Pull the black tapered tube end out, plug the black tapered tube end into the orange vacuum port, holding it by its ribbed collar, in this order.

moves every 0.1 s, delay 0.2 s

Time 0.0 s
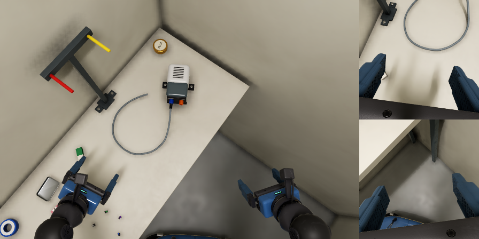C574 R556697266480583552595504531094e572670159 L444697271514573567586525455094e467669160

hold
B502497500
B508490500
B516481500
B523473500
B529466500
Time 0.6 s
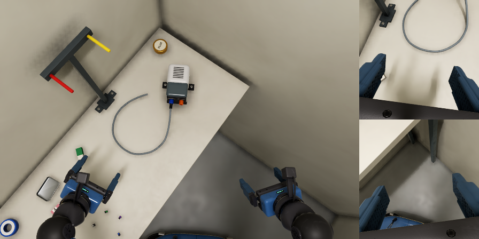C574 R558697267480583552595503531094e574670160 L446697273514572567586525455094e469669161

B533461500
B534459500
B534459500
B532462500
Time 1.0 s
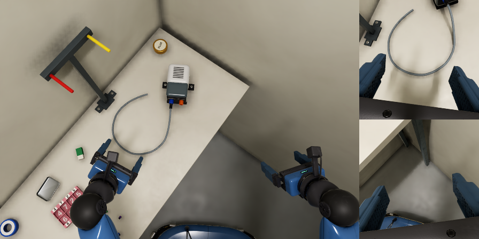C574 R576698281480583552595504531094e589670171 L463697286514573567586525455094e484669173

B528467500
B522473500
B516481500
B508490500
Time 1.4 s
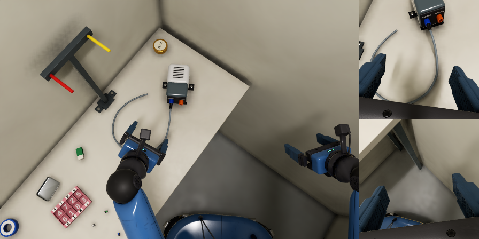C574 R593698293479583552595504531094e607670184 L481697299514573567586525455094e502669186

hold
hold
hold
hold
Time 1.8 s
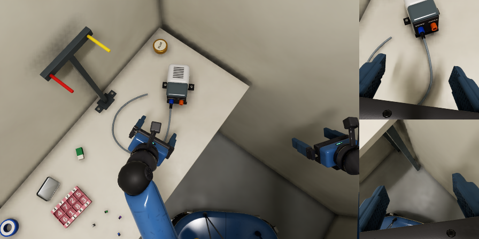C574 R597698296479583552595504531094e613670189 L485697302514573567586525455094e508669190

hold
hold
hold
hold
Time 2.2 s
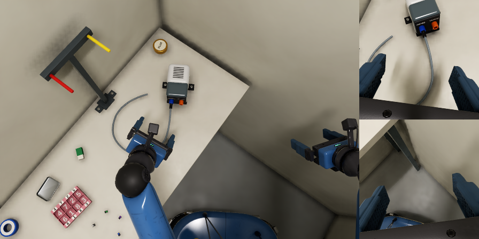C574 R597697296480583552595504531094e613670188 L484697301514573567586525455094e507669190

hold
L500500500500500500460
L504503505501497498460
L507508511502494495460
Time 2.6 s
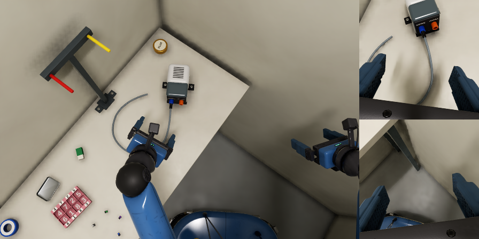C574 R596697296480583552595504531094e613670188 L484697301514573567586525455094e507669190

L510512515502491493500
L512514519503488491460
L512516520504487490460
L510517519504488491467
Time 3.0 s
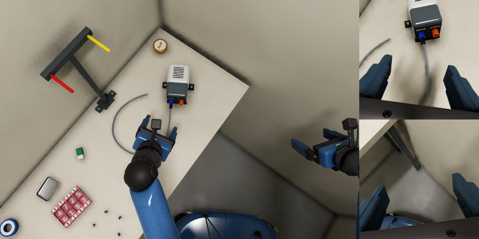C574 R597698296480583552595504531094e613670188 L487701307512570571592519466070e507669190

L509517519504488491500
L508517519504488491500
L506514515503490492500
L503510510502493495500
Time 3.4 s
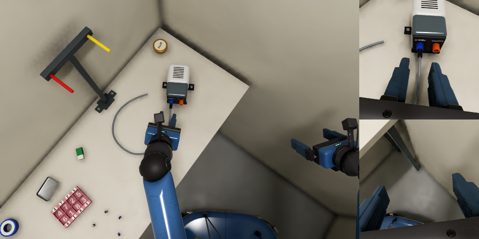C574 R597697296480583552595504531094e613670188 L492708316508564577599506485030e506670192

L501505505
L500501501
L499500499500500499500
hold
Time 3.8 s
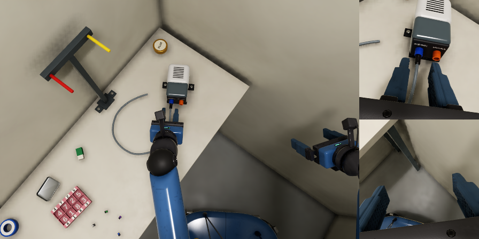C574 R597697296480583552595504531094e613670188 L493712320505561579600500493030e505670195

hold
L501507505
L501515510500500501500
L500519512
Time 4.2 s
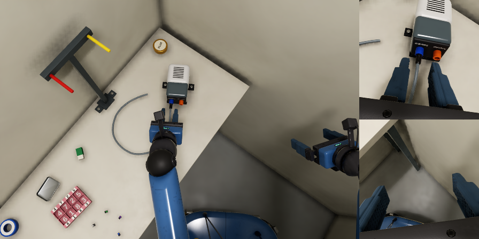C574 R597697296480583552595504531094e613670188 L493713320505561579600500494030e505670195

L500519512
L501513509500501500500
L501507505
L500503502
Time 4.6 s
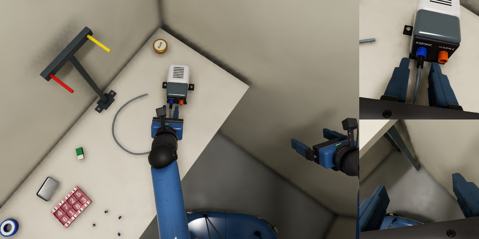C574 R597697296480583552595504531094e613670188 L493721325505561579600500493030e504669201

hold
hold
L500500500500500500470
hold
hold
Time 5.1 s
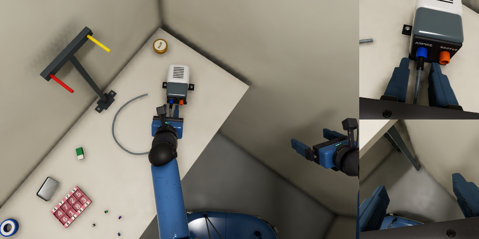C574 R597697296480583552595504531094e613670188 L493722326506561579600500493030e504669203

hold
hold
hold
L500499499
L499499496
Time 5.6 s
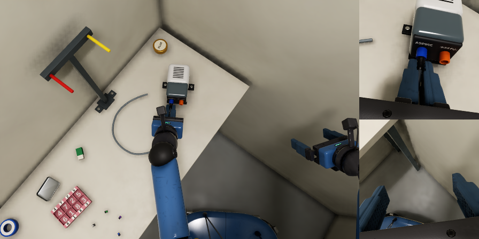C574 R597697296480583552595504531094e613670188 L493722326506561579600500493009e504669203

L499499491
L499499486
L499499482
L503500481
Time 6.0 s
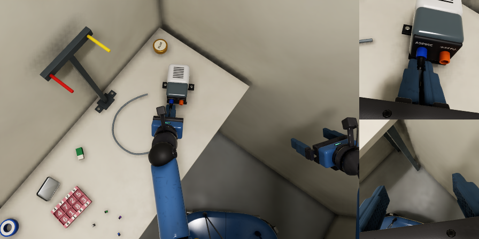C574 R597698296480583552595504531094e613670188 L493722326506561579600500492009e504669202

L508500485
L514499495
L519501502
L516501506
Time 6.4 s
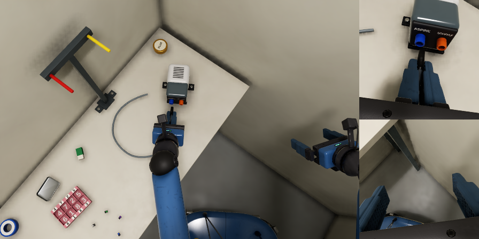C574 R597697295480583552595504531094e613670188 L494722320505561579600501493009e505670197

L510500506
L505500503
hold
hold
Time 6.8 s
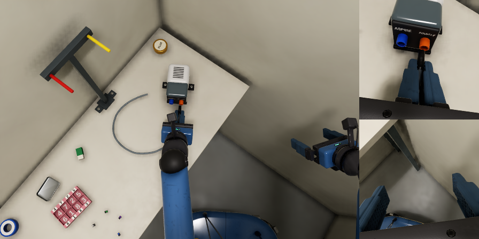C574 R597698296480583552595504531094e613670188 L500722321505561579600501493009e505670197

L500499499
hold
L500500501
L500500502
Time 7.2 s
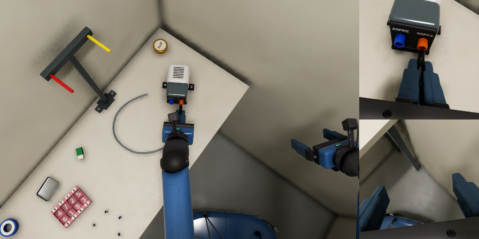C574 R597697296480583552595504531094e613670188 L501722321506561579600500493009e505670197

L500499503
L500499503
L500499503
L501499504
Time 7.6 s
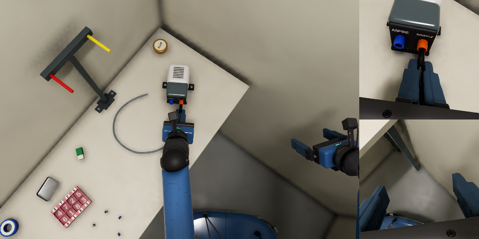C574 R597697296480583552595504531094e613670188 L501722322506561579600500493009e505670198

L501499506
L501499509
L501499512
L501499512
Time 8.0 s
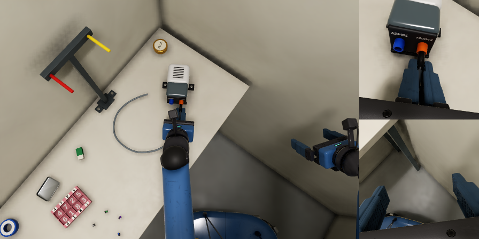C574 R597697296480583552595504531094e613670188 L501722324506562579600500493009e505670200

L501499513
L501499513
L501499512500500500500
hold
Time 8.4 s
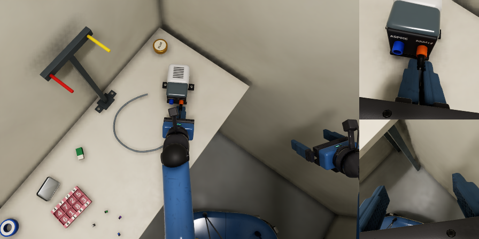C574 R596697295480583552595504531094e613670188 L501722325506562578600500493009e504669202

L501498508499500500500
L500498506500500500500
L500499503502500500500
L500499500
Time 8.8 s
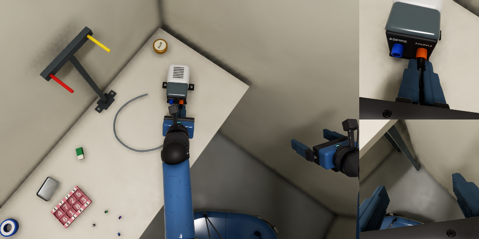C574 R597697295480583552595504531094e613670188 L502722326506564577600500493009e504669203

L500498498
L500498497
hold
hold
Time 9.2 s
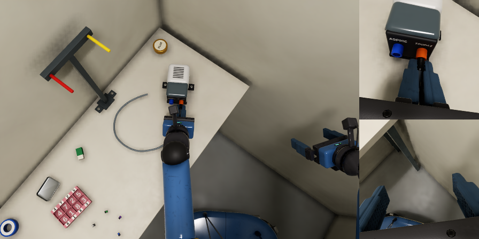C574 R597698296480583552595504531094e613670188 L502722326506563577600500493009e504669202

L500498498501500500527
hold
L500498497
hold
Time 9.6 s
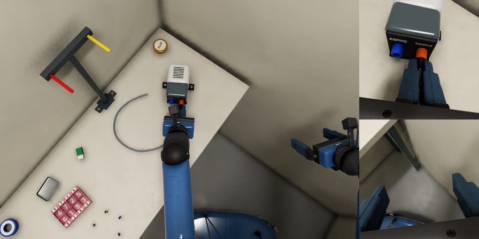C574 R597698296480583552595504531094e613670188 L502722326506563578600500493009e504669202

hold
hold
L500497497
L500491492
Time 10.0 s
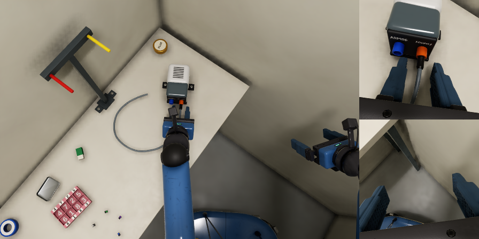C574 R597697296480583552595504531094e613670188 L501722325505562578600500493036e504669201

L499480483
L497469473
L497466471
L498470475
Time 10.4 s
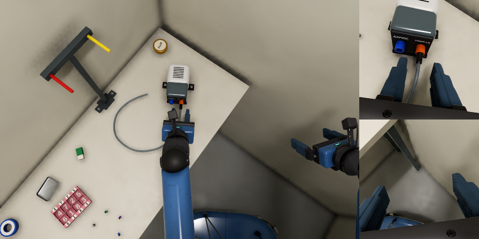C574 R597698296480583552595504531094e613670188 L501715320505562578600500493036e505670196

L499480484
L500492494
hold
hold
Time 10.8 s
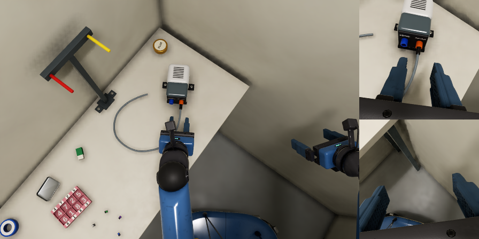C574 R597697296480583552595504531094e613670188 L501704310505562578600500493036e506669185

hold
hold
hold
hold
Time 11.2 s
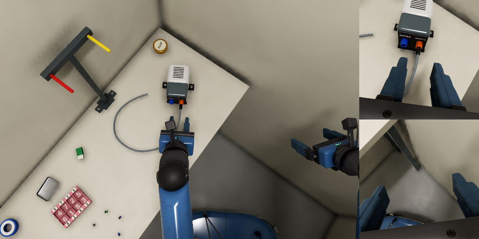C574 R597698296480583552595504531094e613670188 L501704310505562578600500493036e506669185

hold
hold
hold
hold
hold
